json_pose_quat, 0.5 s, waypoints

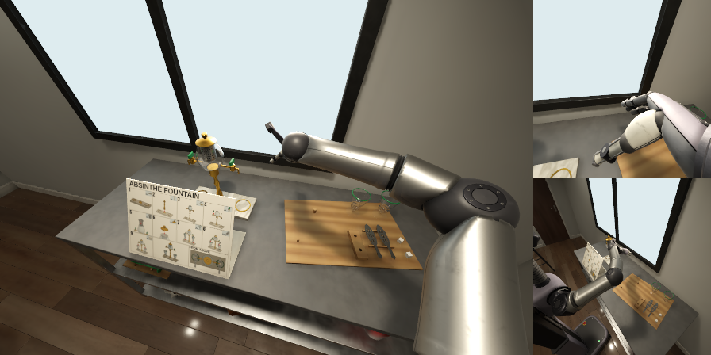R 651 -59 339, 46 46 -75, 65 -75 -6, 81, tips 12 -11 103, 17 87 105, 3 89 105, -10 90 102. Base. Head 0 41. Camera 136 -2 689, 76 0 -66, 0 -100 0
{"arm": {"position": [0.651, -0.059, 0.339], "rotation": [0.149, -0.881, -0.317, -0.317], "gripper": 0.081, "thumb": [0.012, -0.011, 0.103], "index": [0.017, 0.087, 0.105], "middle": [0.003, 0.089, 0.105], "ring": [-0.010, 0.090, 0.102]}, "base": [0.000, 0.000, 0.000], "head": [-0.004, 0.714]}

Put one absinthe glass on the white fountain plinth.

{"arm": {"position": [0.676, -0.264, 0.287], "rotation": [0.178, -0.820, -0.286, -0.463], "index": [0.017, 0.089, 0.105], "middle": [0.004, 0.089, 0.105], "ring": [-0.010, 0.091, 0.102]}}
